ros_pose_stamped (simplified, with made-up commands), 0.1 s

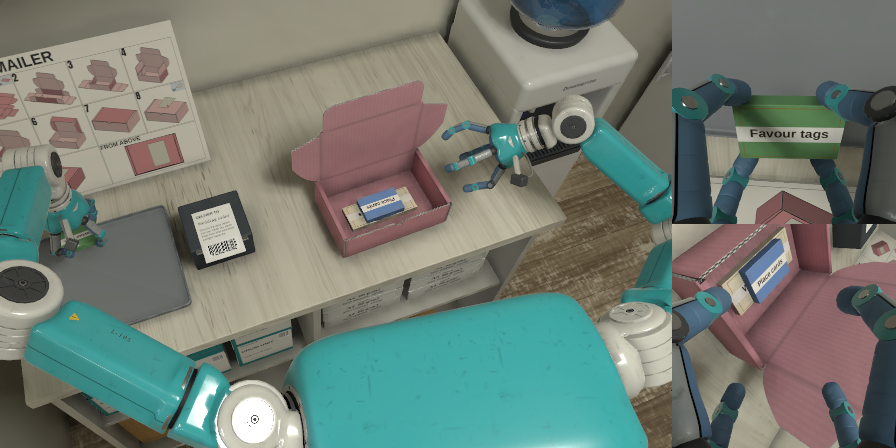R 473 -179 1015, 19 78 -59, 79 24 56, 92, tips 0 -53 123, 53 0 123, 0 53 123, -53 0 123. L 502 541 940, 1 0 -100, -86 51 -1, 61, tips 0 37 123, 38 0 123, 0 -37 123, -38 0 123. Base. Camera -142 220 1901, 51 -13 -85, -22 -98 2
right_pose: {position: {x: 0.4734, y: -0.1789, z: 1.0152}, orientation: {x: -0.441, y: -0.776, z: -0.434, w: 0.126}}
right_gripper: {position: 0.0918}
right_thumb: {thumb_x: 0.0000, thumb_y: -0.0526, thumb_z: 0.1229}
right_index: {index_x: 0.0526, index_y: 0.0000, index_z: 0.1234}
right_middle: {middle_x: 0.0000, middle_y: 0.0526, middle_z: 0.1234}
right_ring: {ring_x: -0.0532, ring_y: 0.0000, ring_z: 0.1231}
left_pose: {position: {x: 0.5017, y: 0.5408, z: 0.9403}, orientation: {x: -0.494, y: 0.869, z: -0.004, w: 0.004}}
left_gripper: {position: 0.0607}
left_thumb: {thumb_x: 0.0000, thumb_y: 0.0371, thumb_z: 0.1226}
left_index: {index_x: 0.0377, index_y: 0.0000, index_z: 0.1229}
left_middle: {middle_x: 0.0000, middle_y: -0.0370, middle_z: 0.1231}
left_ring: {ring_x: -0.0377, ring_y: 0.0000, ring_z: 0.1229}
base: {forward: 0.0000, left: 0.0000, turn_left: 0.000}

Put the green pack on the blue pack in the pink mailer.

right_pose: {position: {x: 0.4733, y: -0.1790, z: 1.0147}, orientation: {x: -0.441, y: -0.776, z: -0.433, w: 0.126}}
right_gripper: {position: 0.0922}
right_thumb: {thumb_x: 0.0000, thumb_y: -0.0527, thumb_z: 0.1229}
right_index: {index_x: 0.0525, index_y: 0.0000, index_z: 0.1234}
right_middle: {middle_x: 0.0000, middle_y: 0.0525, middle_z: 0.1231}
right_ring: {ring_x: -0.0534, ring_y: 0.0000, ring_z: 0.1229}
left_pose: {position: {x: 0.4958, y: 0.4998, z: 0.9678}, orientation: {x: -0.494, y: 0.870, z: -0.003, w: 0.002}}
left_gripper: {position: 0.0458}
left_thumb: {thumb_x: 0.0000, thumb_y: 0.0247, thumb_z: 0.1192}
left_index: {index_x: 0.0184, index_y: 0.0000, index_z: 0.1175}
left_middle: {middle_x: 0.0000, middle_y: -0.0174, middle_z: 0.1171}
left_ring: {ring_x: -0.0197, ring_y: 0.0000, ring_z: 0.1178}
base: {forward: -0.0001, left: 0.0000, turn_left: 0.000}
